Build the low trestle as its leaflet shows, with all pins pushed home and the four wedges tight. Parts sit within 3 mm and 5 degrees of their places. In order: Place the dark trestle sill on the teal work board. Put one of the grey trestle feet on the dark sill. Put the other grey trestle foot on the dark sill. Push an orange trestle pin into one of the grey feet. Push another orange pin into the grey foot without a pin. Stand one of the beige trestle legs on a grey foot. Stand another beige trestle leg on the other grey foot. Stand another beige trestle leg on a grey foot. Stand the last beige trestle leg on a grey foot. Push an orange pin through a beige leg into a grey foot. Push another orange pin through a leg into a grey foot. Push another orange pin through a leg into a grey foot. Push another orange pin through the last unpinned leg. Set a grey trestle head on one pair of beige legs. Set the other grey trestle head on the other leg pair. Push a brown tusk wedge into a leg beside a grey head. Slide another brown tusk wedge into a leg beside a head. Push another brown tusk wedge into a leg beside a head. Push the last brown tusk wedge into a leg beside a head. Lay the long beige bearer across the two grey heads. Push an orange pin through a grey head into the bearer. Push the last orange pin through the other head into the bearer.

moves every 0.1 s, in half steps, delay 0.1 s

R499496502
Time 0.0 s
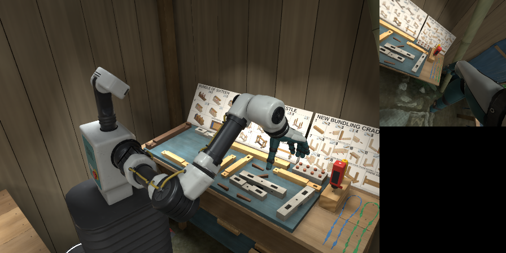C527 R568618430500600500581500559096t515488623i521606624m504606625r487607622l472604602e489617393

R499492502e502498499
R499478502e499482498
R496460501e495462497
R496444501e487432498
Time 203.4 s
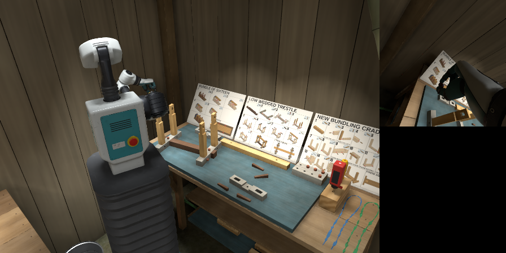C527 R430658693536593510570466563003t516534624i516559625m507545563r490543556l478541552e423652602

Rt501507498
hold
hold
hold
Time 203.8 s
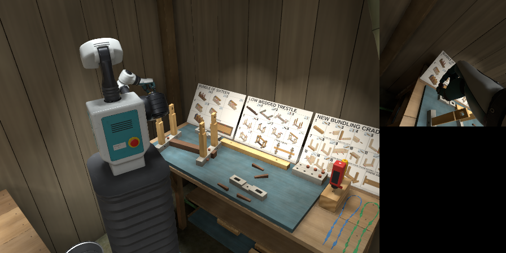C527 R431658692536593510570466563004t517534624i516559625m507545563r490543556l478541552e423651602

hold
hold
hold
hold
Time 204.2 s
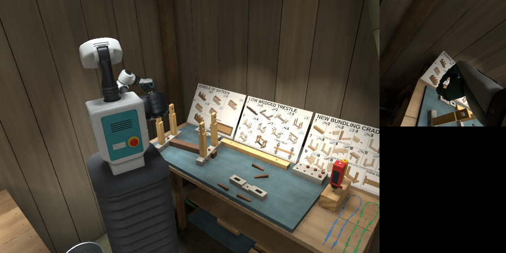C527 R430658692536593510570466563004t517534624i516559625m507545563r490543556l478541552e423651602

hold
R498526488494498494500
R500558479485496486500
R508598466479494479500t500508498i501492497
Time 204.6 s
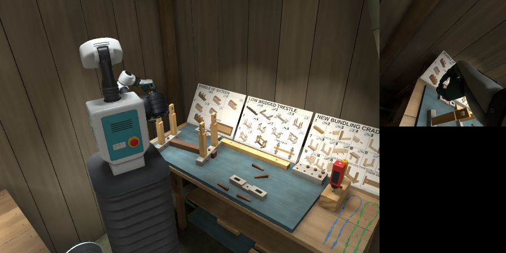C527 R431664690539592507568466565004t517534624i516559625m507545563r490543556l478541552e423654601

R519618461476494476500t500507499i501493498
R527634452473494475500
R530634449473494475500
R532630442474494477500
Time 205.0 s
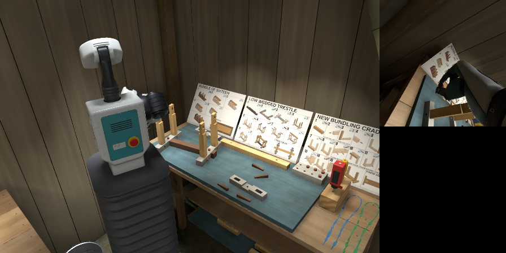C527 R436688682554584493559468574004t516534625i516559625m507545563r490543556l478541552e426666593

R535626437475494478500
R536620433475494478500
R535610437477494480500
R527584452483496486500
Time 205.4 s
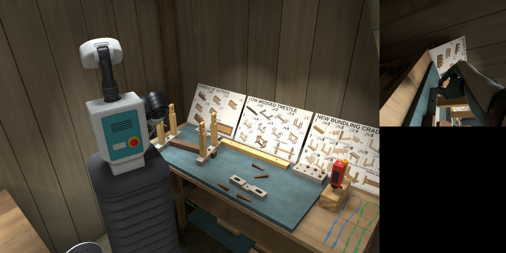C527 R444712669566573483552472581003t516534625i516559625m507545563r490543556l478541552e431677585

R522556468
R514528483
R509516489500500500500
R503506495
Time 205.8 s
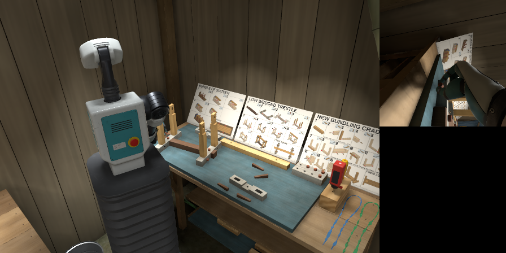C527 R447721665568570481550474583003t516534625i516559625m507545563r490543556l478541552e433680581

hold
hold
hold
hold
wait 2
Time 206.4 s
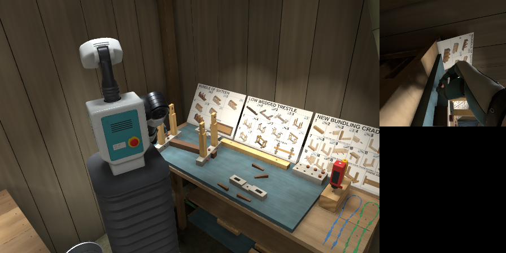C527 R447721665568570480550474583003t516534625i516559625m507545563r490543556l478541552e433680581

R501496498
R505496494
R508496491
R509496489499500498500
R510498491
R506498494
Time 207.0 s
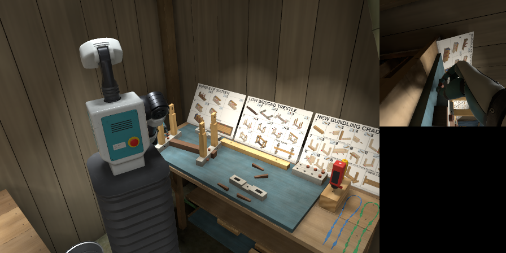C527 R449721664569570480550474583003t516534625i516559625m507545563r490543556l478541552e435682580

R505496494
hold
R503496495
R503496495
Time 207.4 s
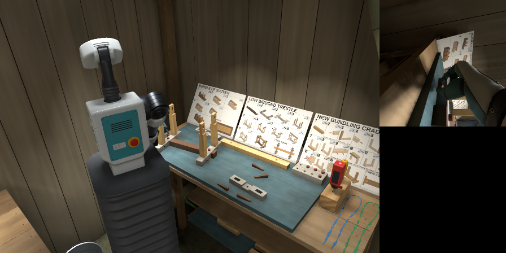C527 R450721663569570480550474583003t516534625i516559625m507545563r490543556l478541552e435682579

R503498495
R503496495
R505496494
R508496491
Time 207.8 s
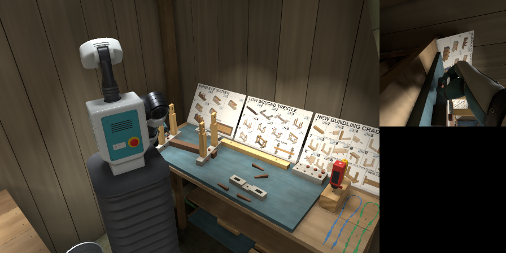C527 R451721663569570480550474583003t517534625i516559625m507545563r490543556l478541552e436683579

R510496491
R510496491
R508496491
R510496491
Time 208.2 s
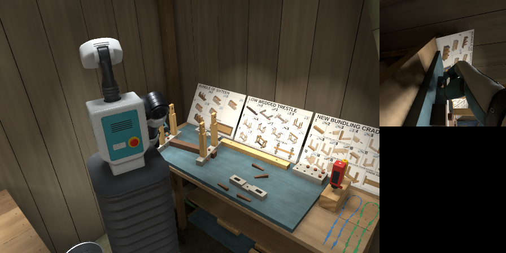C527 R452721662569570480550474583003t517534625i516559625m507545563r490543556l478541552e437684577

R510496491
R510496491
R508496491
R510496491
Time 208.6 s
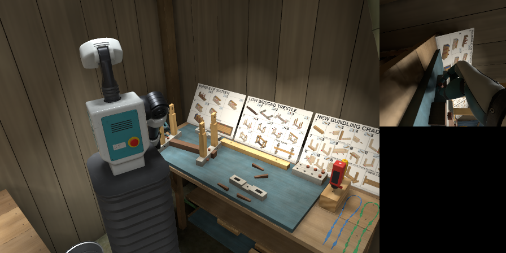C527 R454721660569570480550474583004t517534625i516559625m507545563r490543556l478541552e439686576

R510496491
R510496491
R508496491
hold
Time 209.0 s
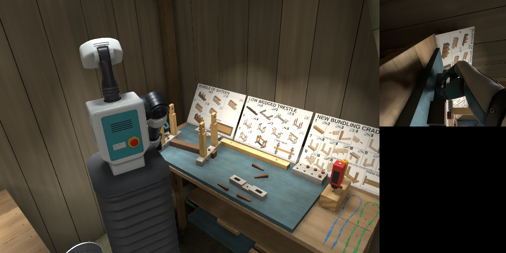C527 R456721659569570480550474583004t517534625i516559625m507545563r490543556l478541552e441687574

hold
Rt499509497i501492497
Rt500511496i502490496
Rt500512496i502488496l500501499
Rt500514495i502487495m500500499
Rt500515495i503485495
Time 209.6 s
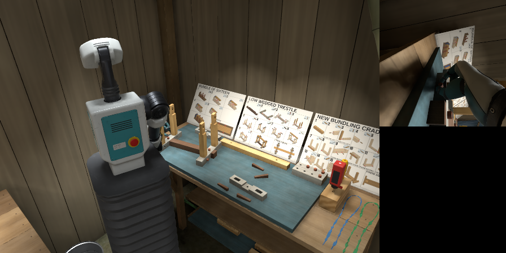C527 R457722659569570480550474583003t517534624i516559625m507545563r490543556l478542551e441687574

Rt500516494i503484494
hold
Rt499510496i501489496
Rt499509497i500490497
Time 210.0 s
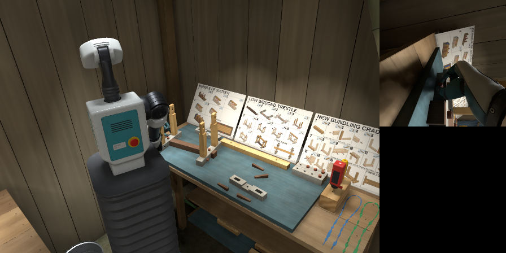C527 R457721659569570480550474583002t518535624i517559625m507545563r490543556l478542551e441687574

Rt500504499i500496499
Rt500499500i500501500
Rt500498500i501503500
Rt500496500i501505500
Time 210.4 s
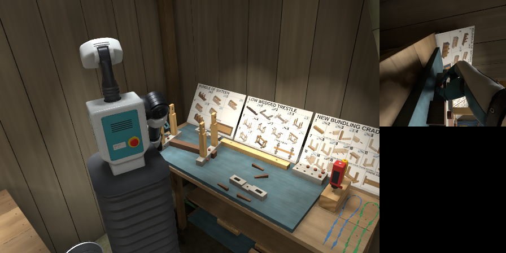C527 R457721659569570480550474583005t518533624i516560625m507545563r490543556l478542551e441687574

Rt499492500i500508500m500500502r500500503l500499501
Rt498491500i499506500m500498507r500497506l501498505
Rt497492500m500499508r500499504l500498504
Rt497494500i499501500m499499507r500498504l501499505
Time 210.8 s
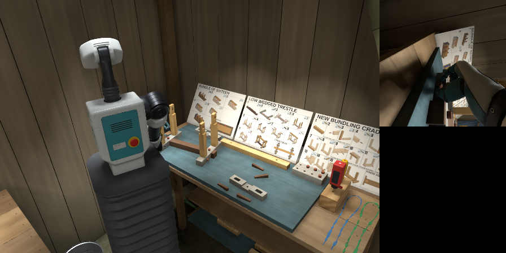C527 R457721659569570480550474583015t517526624i516568625m507544567r490541560l478540554e441687574

Rt496496500m499500505r500498503l501499504
Rm500500502r500498503l501499504
Rm500500502r500500502l500500502
Rl500500501
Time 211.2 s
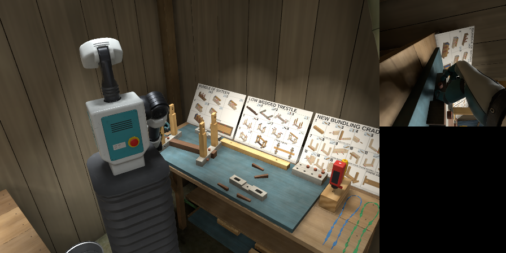C527 R456721659569570480550474583018t516523624i515569625m506543574r490540565l479539559e441687574

Rt496498501r500501501
R499494498t496499501
R496488499r500500501
R487478506
R475460514t497500500
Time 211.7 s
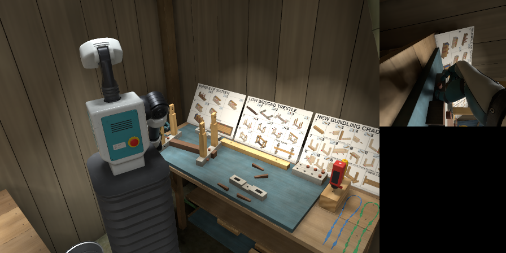C527 R456720660569570480550474583019t513522625i515569625m506543574r490540566l479539559e440686575

R460434521500494508500t500502499
R449400524499488523500t502502499
R444374521497478539500
R445360517499472544500t502501500
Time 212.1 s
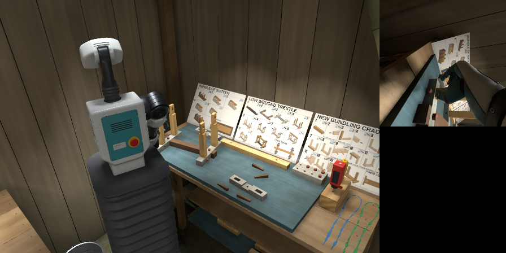C527 R446703664560578484547482586017t514524624i515569625m506543574r490540566l479539559e435683578

R447356510501464544500
R450354501503458539500
R453354491509450535500
R459356483515446529500
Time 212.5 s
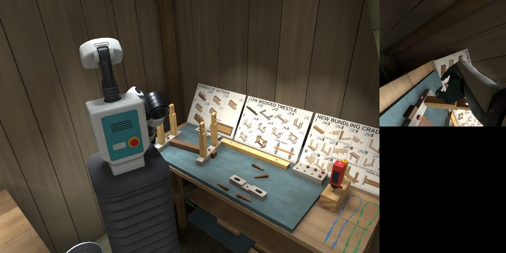C527 R436676666539592500525490596016t515525624i515569625m506543574r490540566l479539559e431679581

R471366480519444521500
R488386481522446510500
R507424489521456500500
R522464504517468493500
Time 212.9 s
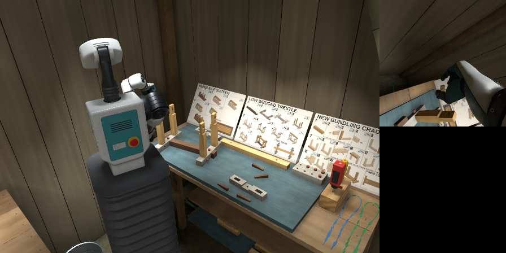C527 R432655664526593524491477597016t515525624i515569625m506543574r490540566l479539559e431677584

R524492511510480493500
R515500508
R504498501
R499496496502500499500
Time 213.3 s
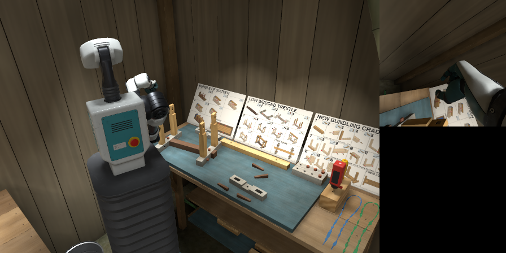C527 R436654667526591531481474595016t515525624i515569625m506543574r490540566l479539559e437679585

hold
hold
hold
R499498498
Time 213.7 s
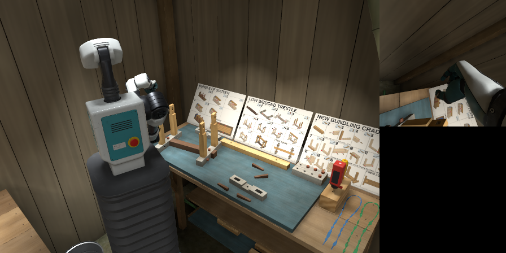C527 R436654666527591531481473594016t515525624i515569625m506543574r490540566l479539559e437679585

R499500498
hold
hold
hold
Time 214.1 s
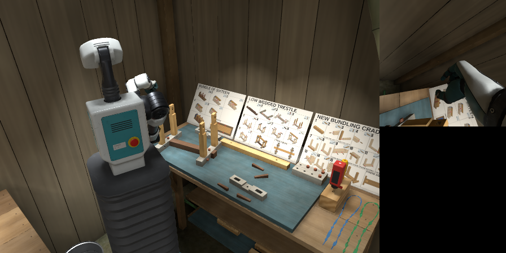C527 R436654666527591531481473594016t515525624i515569625m506543574r490540566l479539559e437679584

B498499497
B492495487
B482490472
B472485458
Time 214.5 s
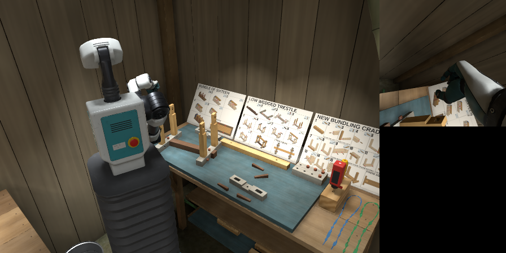C527 R444655664529591530485474595016t515525624i515569625m506543574r490540566l479539559e444680581

B465481447
B461479440
B460479439
B463480443
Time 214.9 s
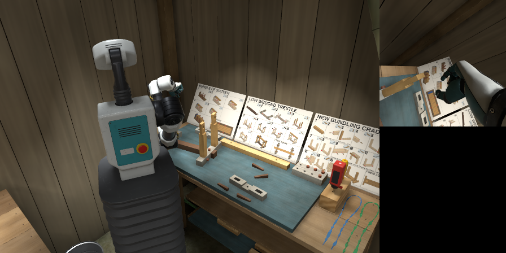C527 R486654645532591525502473596016t515525624i515569625m506543574r490540566l479539559e470680565

B468483451
B476487463
B486492478
B494496490
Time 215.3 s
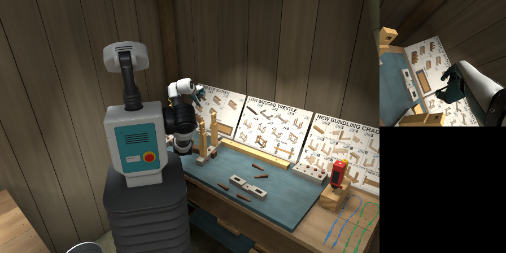C527 R510653629535591522513472595016t515525624i515569625m506543574r490540566l479539559e484679553

B495495489
B490488479
B483481466
B478475455
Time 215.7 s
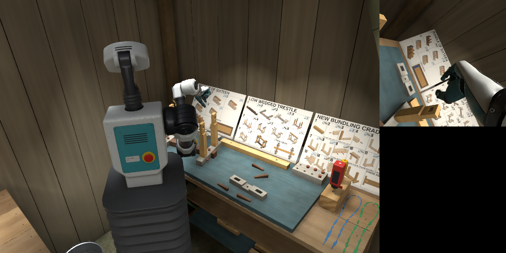C527 R522655624537591518519474595016t515525624i515569625m506543574r490540566l479539559e494680546

B474471448
B472470445
R496498501 B472471445
B475473449
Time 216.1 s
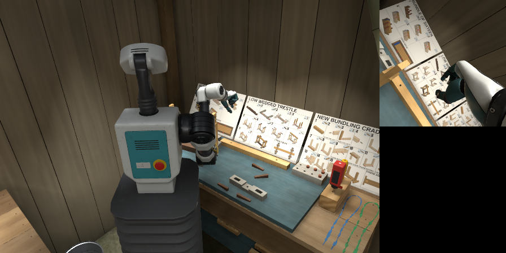C527 R559654598539591513534473590016t515525624i515569625m506543574r490540566l479539559e516680528

B479476456
B484482466
B490489479
B496495491
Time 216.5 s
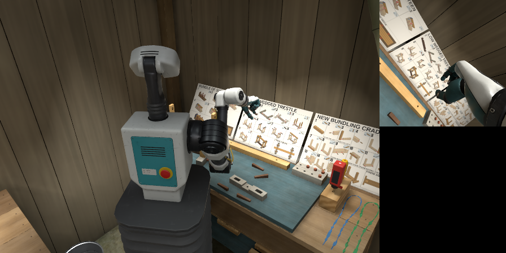C527 R578654579540591509543473586016t515525624i515569625m506543574r490540566l479539559e528679514

hold
hold
hold
hold
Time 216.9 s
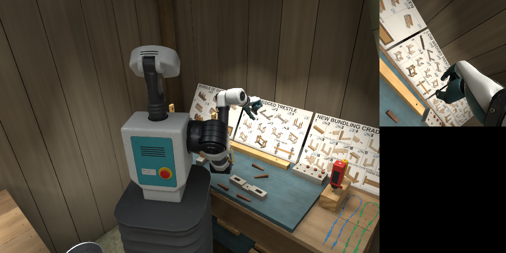C527 R577654580540591508543473586016t515525624i515569625m506543574r490540566l479539559e528679514

hold
hold
hold
hold
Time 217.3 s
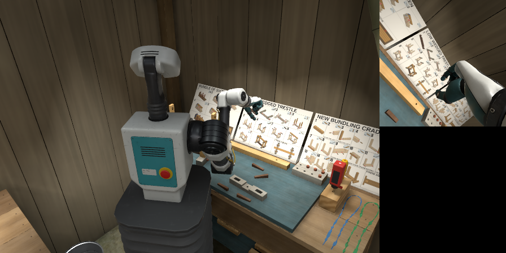C527 R578654580540591508543473586016t515525624i515569625m506543574r490540566l479539559e529680514

R522514495496498493500
R550536491491494486500t500505499i500495499m500500499r500500499l500500499
R580564482488494481500t500499500i499500500m500501500r500501500l501500500
R595580475485494479500t500505499i500495499m500500499r500500499l500500499
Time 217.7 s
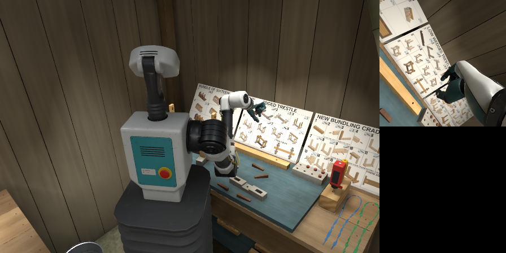C527 R587661578547588505539474589013t515527624i515567625m506543573r490540565l479539559e537683506

R603590468482494481500t500498501i500501501m500500501r500500501l500500501
R602590463482494481500t501505499i501495499m500500499r500500499l500500499
R601586454482496481500t500498501i500501501m500500501r500500501l500500501
R600582444480496483500
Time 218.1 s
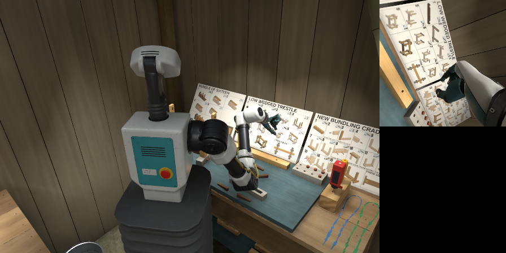C527 R608679571558581496533481593010t515529624i516565625m506543573r490540565l479539559e555685487

R602576436481494485500
R604568431481494487500
R606558424481492487500
R606548422481492487500
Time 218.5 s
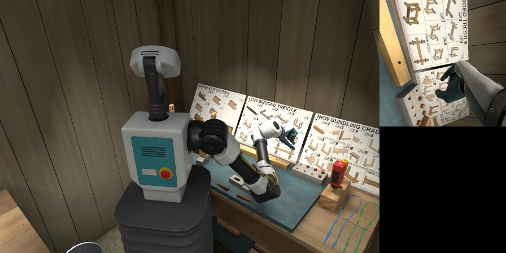C527 R630693558566574488527491596014t515526625i515567626m506543574r490540566l478539560e571678466

R598544424482494489500
R585542434485494492500
R556544456490496495500
R527546477
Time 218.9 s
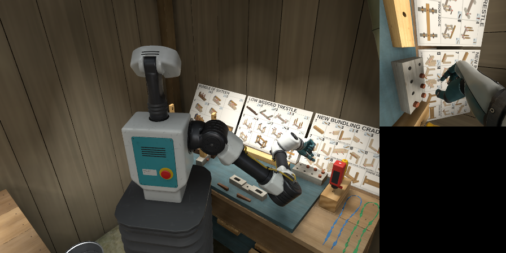C527 R647702545571569483523500597014t515526625i515567626m506543574r490540566l478539560e581668454

R506532494
R500512500499500498500
R498498501
hold
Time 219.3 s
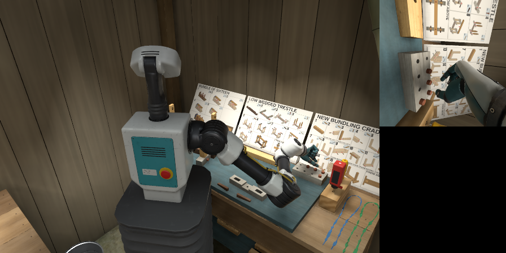C527 R648707544571568483523500597014t515526625i515567626m506543574r490540566l478539560e579670455

hold
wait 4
R496494501
hold
hold
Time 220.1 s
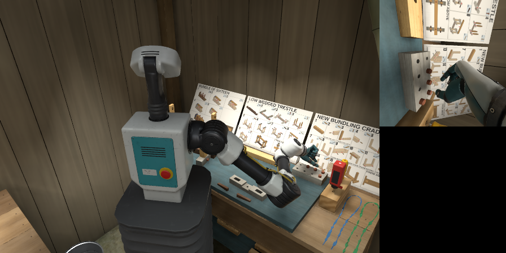C527 R648706544571568483523500597014t515526625i515567626m506543574r490540566l478539560e579670455

hold
R501518502
R502540501
R500546500
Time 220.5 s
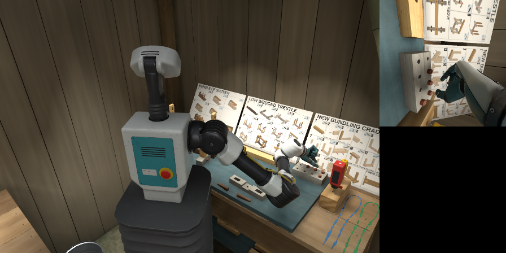C527 R648710544571568483523500597014t515526625i515567626m506543574r490540566l478539560e577673456

R498534501
R498518501
hold
hold
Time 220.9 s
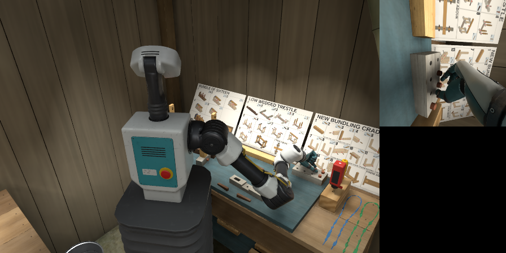C527 R649715544571568483523500597014t515526625i515567626m506543574r490540566l478539560e574675458

hold
Rt500506500i500493500
hold
Rt500506500i500492500
Rt500505500i501492500
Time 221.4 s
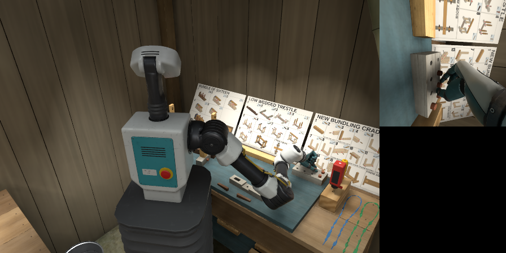C527 R649715544571568483523500597005t515532625i515560626m506543574r490540566l478539560e574675457

Rt500505500i501492500
Rt500505498i501493497r500500499l500500499
Rt501512496i502488495m500500498r500500497l501500498
Rt502518493i503483492m500500497l501500497
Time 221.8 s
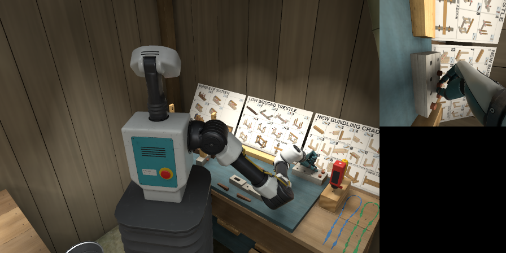C527 R649715544571568483523500597003t515532625i516557626m506543574r490540565l479539559e574675457

Rt502518494i503483493m500500497r500500497
Rt502518494i503482493m500500497r500500497l501500497
Rm500500497r500500497
Rm500500497r500500497l500500498
